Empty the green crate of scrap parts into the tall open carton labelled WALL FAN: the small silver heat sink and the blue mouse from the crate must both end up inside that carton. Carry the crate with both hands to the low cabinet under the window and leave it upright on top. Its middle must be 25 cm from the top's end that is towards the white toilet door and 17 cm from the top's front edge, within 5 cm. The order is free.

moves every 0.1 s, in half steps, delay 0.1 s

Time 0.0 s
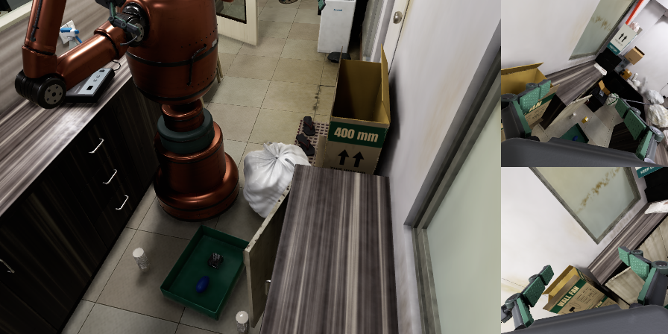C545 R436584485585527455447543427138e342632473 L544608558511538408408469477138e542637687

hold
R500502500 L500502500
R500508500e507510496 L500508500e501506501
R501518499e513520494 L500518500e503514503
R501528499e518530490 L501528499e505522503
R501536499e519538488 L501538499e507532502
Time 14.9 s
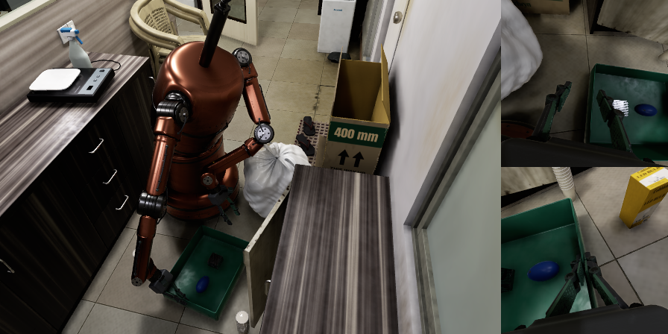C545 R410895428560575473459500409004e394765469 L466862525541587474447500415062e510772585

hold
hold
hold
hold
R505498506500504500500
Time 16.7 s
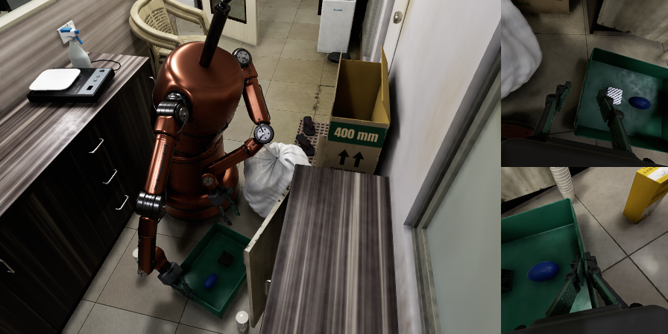C545 R417895435556575465447499415003e395760465 L467864525541587474447500415061e510772584

L514594479
L517604482e432538526
L515598484499500499500e427546539
L512584489e427544541
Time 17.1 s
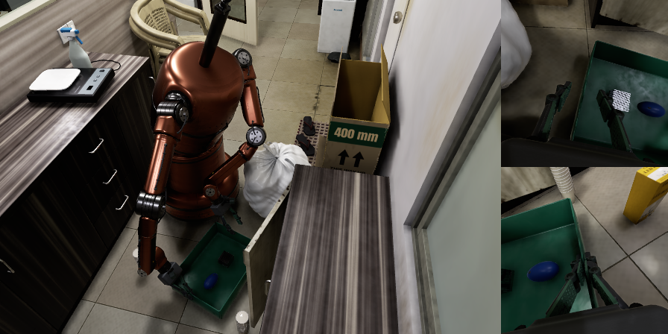C545 R417895435556575465447499415003e395760465 L469881521544586475449501414062e500777586

R500498500500502500500 L510570493e437532532
L509554495e446522524
L506544497e449518521
L501528499e467512517
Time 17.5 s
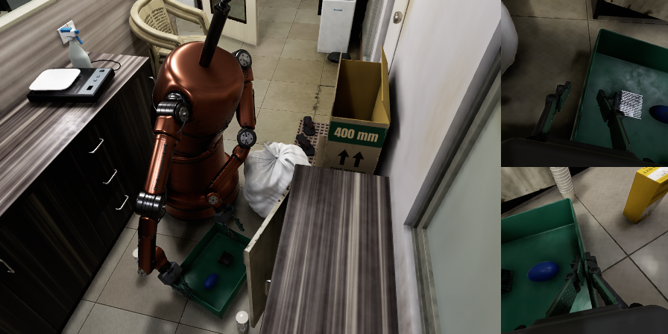C545 R417895435555575465447499415003e395760465 L471893520544586475449501414062e488783592

hold
hold
L500500500499500501460
L501500499499500501460
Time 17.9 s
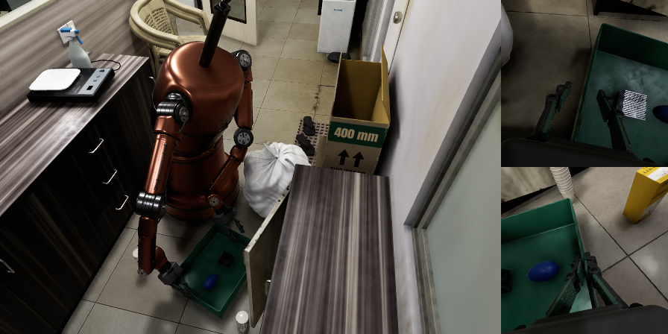C545 R417895435555575465447499415003e395760465 L471896520544586474448501414061e483784594

L501500499500500500460
L500498500500500500460
L500498500500500500460
L500500500500500500463
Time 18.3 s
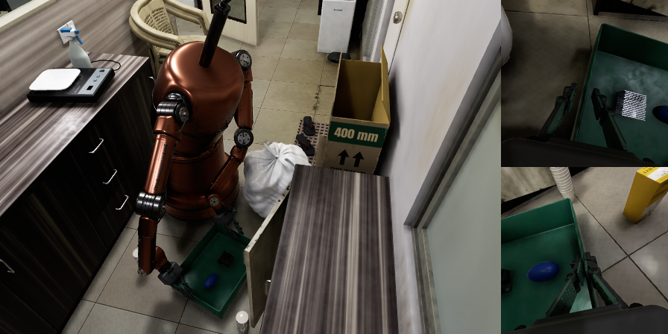C545 R417895435555575465447499415003e395760465 L471896520544586474448500414032e483784594

L500500500
hold
hold
hold
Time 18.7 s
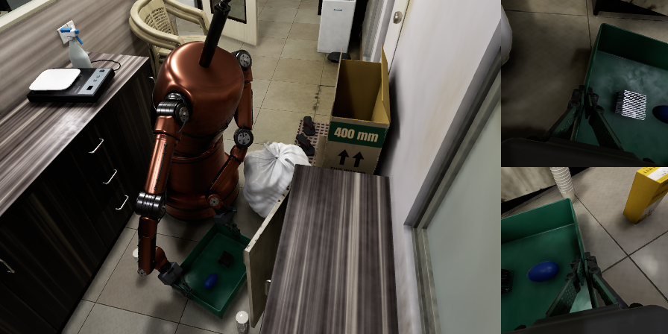C545 R417895435555575465447499415003e395760465 L471896519544586474448500414004e483785594

hold
hold
hold
hold
R500478500 L504480502
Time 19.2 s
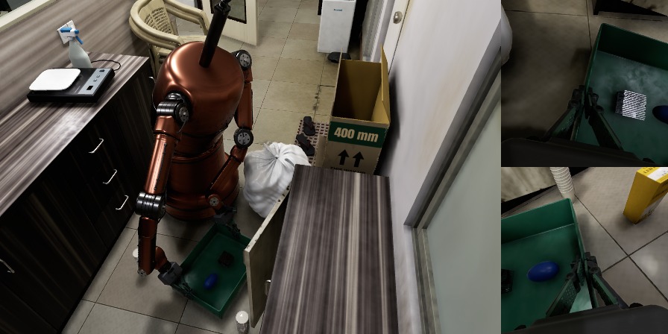C545 R417895435555575465447499415003e395760465 L471896519544586474448500414003e483785594

R501458504 L508458503500502500500
R506426513500504500500 L524428506499506499500
R513406526500506497500 L540410512499510499500
R520398544500512497500 L561398517499514499500
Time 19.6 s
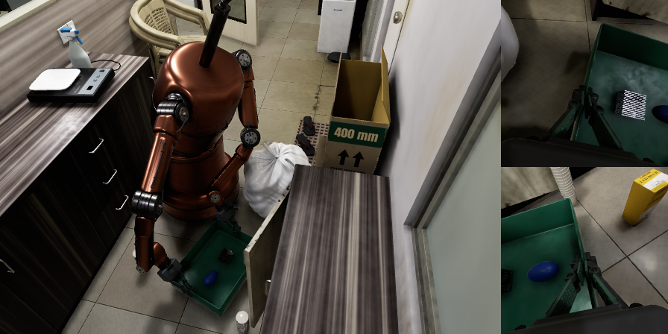C545 R417888437554576464446499416003e394754461 L473888520543586473447500415003e492784594

R525400555500516497500e478412466 L574400522499516499500
R530406567499518499500e483428475 L587406524500520497500
R531410574499520499500 L592416525499522499500e635446527
R533418578499522499500 L595422525499522499500e627438531
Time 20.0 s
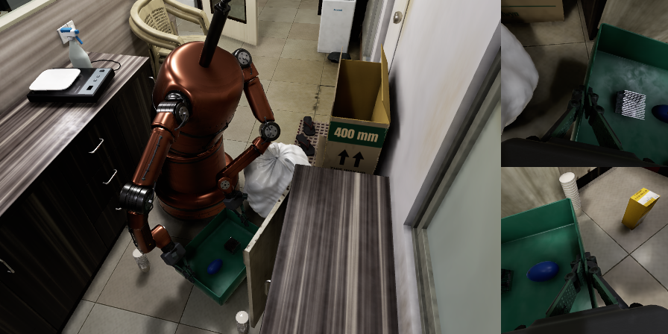C545 R422872447550576459437499422003e390738454 L486871524539587469438500422003e517778598

R534424577499522499500 L592430525499522499500e616436533
R529440568500518497500 L578444521499518499500e590444532
R524456554500514497500 L561458517499514499500e567456526
R514474530 L536474510e536474513
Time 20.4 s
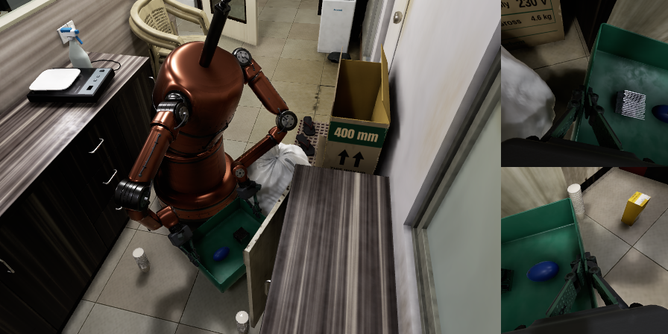C545 R427860460544576452428499431003e388732453 L502860528534587464428500431003e539767604

R506486513 L518486505500504497500
R500494503
hold
hold
hold
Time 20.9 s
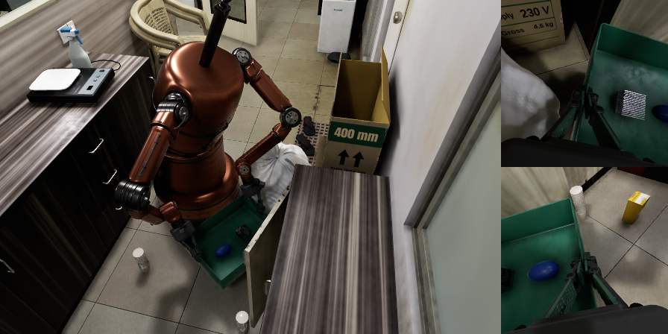C545 R429858463544576452426500433003e388732453 L505858529534586463426500433003e544764606

R499488499e481492506 L501490499e494498508
R501474499499500499500e462480515 L503474500499500496500e488490516
R503456497e448462523 L504456499e483472523
R501442499497500497500e442450525 L503442500e482458525
R500432497e442440525 L501432499e482450525
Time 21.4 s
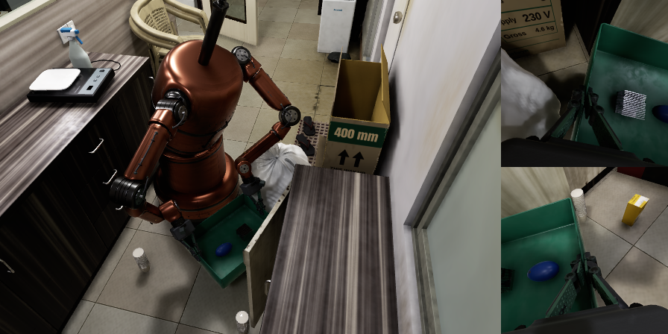C545 R429854463544575451426500433003e383729455 L506854529535586462426500433003e543762608

R499436499e449442524 L500436500e482448522
R499442499e458448522 L500442500e481448517
R499448501e462454521 L500448503e481448515
R499448501e465454521 L500448503e481448515
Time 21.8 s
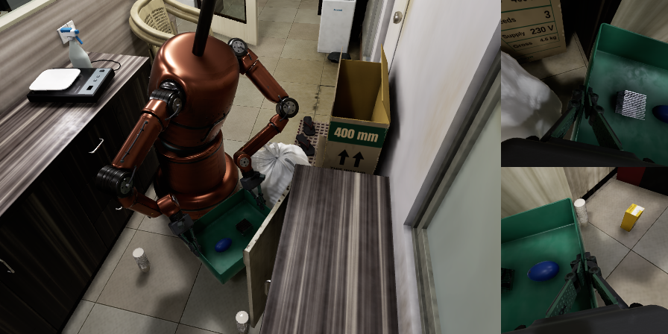C545 R429843462545575451426500433003e374719459 L506843528535586462426500433003e539752612

R499446501e465454521 L500446503e481446515
R497444500e465452521 L499446501e481446515
R497446500e465454521 L499448501e481448515
R497448500e466456522 L499450501e479448513
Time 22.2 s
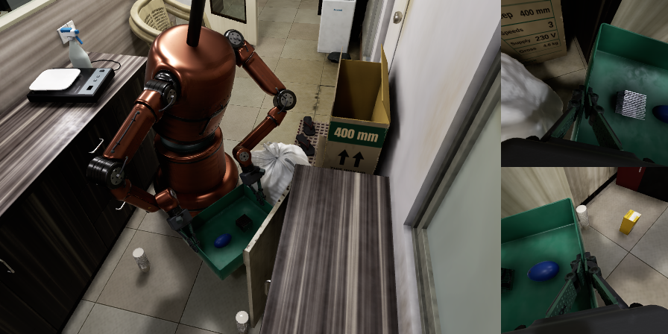C545 R429834463545575451426500433003e368710462 L506834528535586462426501433003e536743615

R497450500e466458522 L499450501e479448513
R497450500500500500500e463460525 L499450501e478448514
R496454501e462464526 L497456503500500500500e477452516
R496466501e464476529 L497468503e474462516
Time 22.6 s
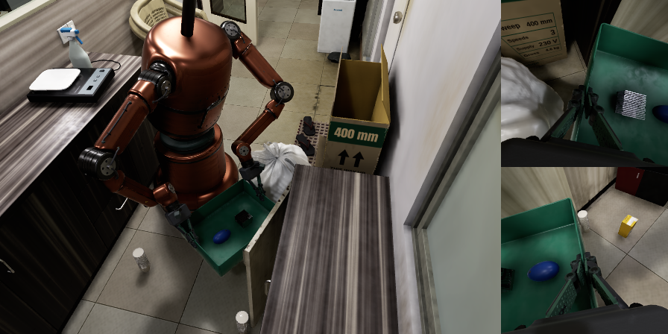C545 R429826462545575451426500433003e362703466 L506826528535586462426500433003e532734618

R494482503e472492525 L496484504500500500500e478482512
Re481502517 Le488498508
hold
hold
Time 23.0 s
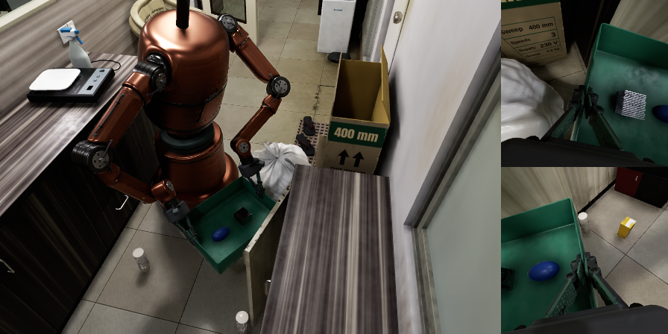C545 R428822463544576452426500433003e356700471 L505822529534586462426500433003e528729620

hold
R500494500
E500499
E500485
E500461
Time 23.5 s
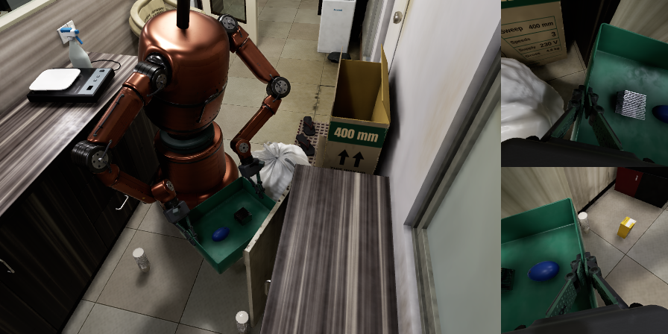C545 R429822463544575452426500433003e356700471 L505822529534586462426500433003e529730620

E500441
E500441
E500459
hold
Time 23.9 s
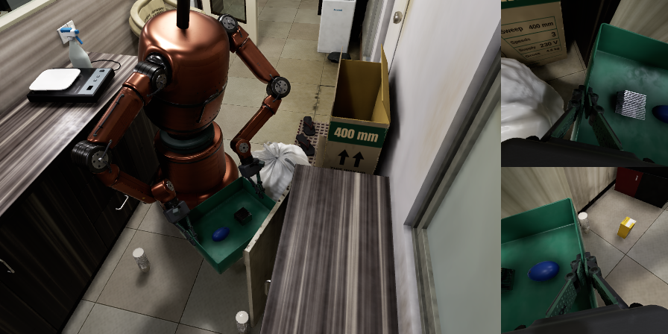C545 R429822463544575452426500433003e356700471 L505822529534586462426500433003e529730620

hold
hold
hold
hold
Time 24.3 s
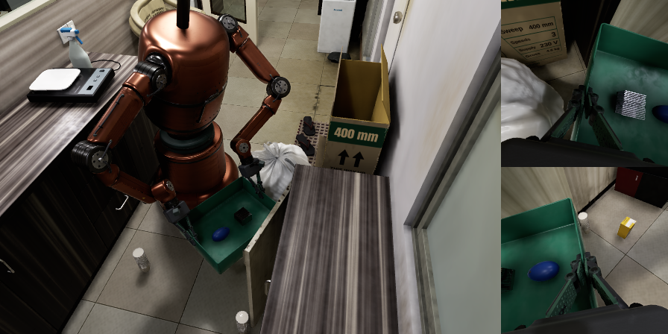C545 R429822463544575452426500433003e356700471 L505822529534586462426500433003e529730620

hold
R503468503500500503500 L503472506501500501500
R508436506501498504500 L505444512503498503500
R514400506501498507500 L508412517503496506500
R514380506502496509500 L505394520504496507500
R514368501502496509500 L503382516502496509500
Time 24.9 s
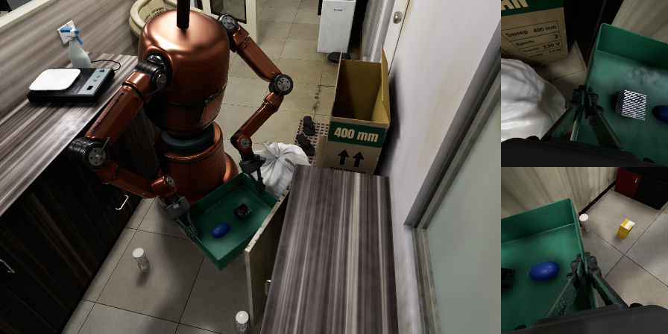C545 R430813464542577453427499432003e356693468 L506815530533587464427499432003e533726622

R513362496504494507500 L502376511503496506500
R510362491503494506500 L498374507503496506500
R506364486501494504500 L496374501501494504500
R505364479501494504500 L493374495501494504500
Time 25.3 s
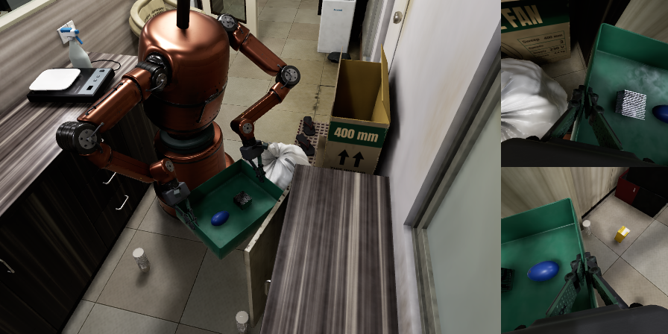C545 R432790463539581456429496430003e358670464 L506794532528590467429497430003e541716623

R501364472498494504500 L488374489500494503500
R499366463499494501500 L483372481500494500500
R494370457499494501500 L477374475500494500500
R490372447497492500500e523336573 L472374466499494499500
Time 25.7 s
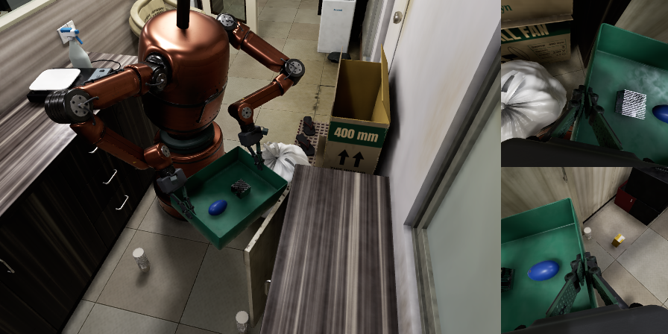C545 R433767459539582458431495427003e362640467 L504772531527591469432495427003e545707618

R489376440497492500500e508356584 L468376459499494499500
R484380431497492497500 L464378451497494497500
R478386428496492496500 L460384444497494494500e478424412
R475404431496494496500 L462400446497494494500e478412415
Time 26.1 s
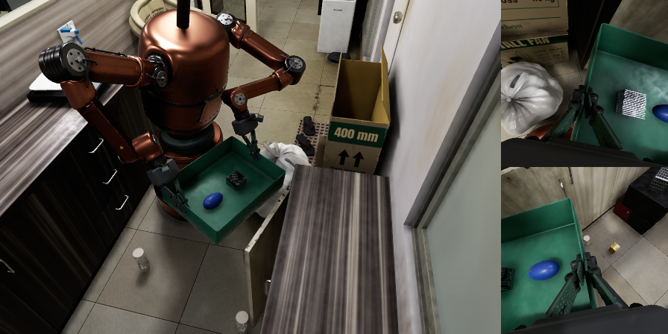C545 R432745449541582460435495424003e364613480 L499751524529591470435495424003e543697607

R477420435496496496500 L464414449497496494500e477408424
R479432441496496496500 L469426453497496494500e475406434
R481436439495496494500 L471430453497496494500e472410439
R482438438495496494500 L470430452496496493500e468404443
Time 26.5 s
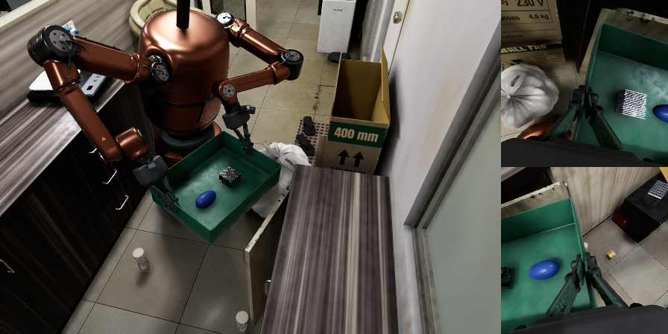C545 R428731437544581461438496422003e351610493 L492735514532590470438496422003e539682592

R484438437496496493500e426560529 L471430450496496493500e460412447
R490430426496494493500e440562517 L475422442496494493500e452422446
R498420413496494493500e457560503 L478412431498492491500e443418446
R512414403495492491500e482550483 L490404423498492491500e439402450
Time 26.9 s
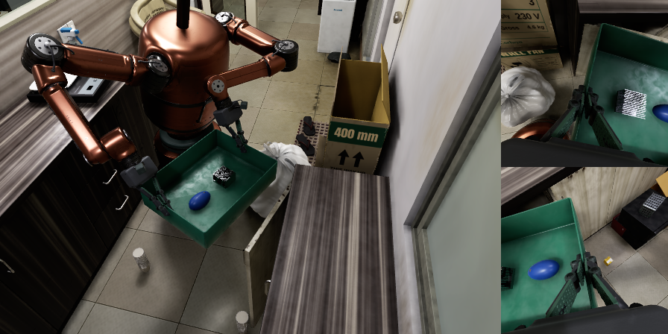C545 R425720426548579461440497420003e337620499 L487723505536588470440497420003e532667582

R529414398495492491500 L504404421496490490500e441408459
R550420404495490491500 L524412428495490491500e452428471
R570428410495490491500 L540422434496490493500
R589440420496490493500 L561434442497490494500
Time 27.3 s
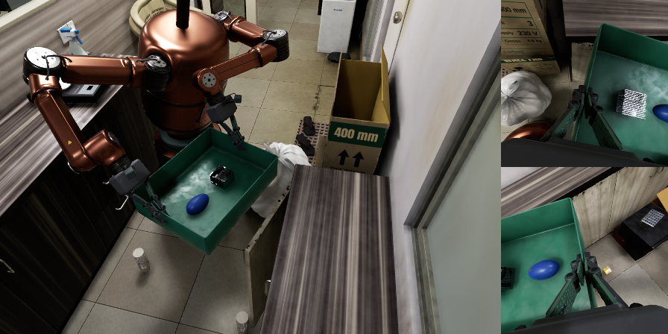C545 R429706408554576464445499416003e336628493 L486707491542586472445499416003e521652574

R603448429496492496500 L575444452497490494500
R614458441496492496500 L587456462499490496500
R620468451496492496500 L596466470499490496500
R625476460497492497500 L603476474500492497500
